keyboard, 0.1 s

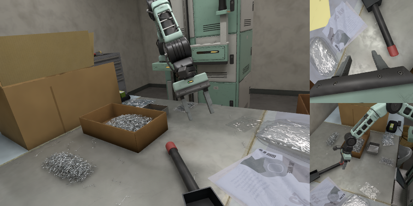R 118 256 571, 20 89 -40, -98 20 -5, 61. Camera 394, -4 33 94, 99 13 0

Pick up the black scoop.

> a18 f9 s18 k2 q1 j2
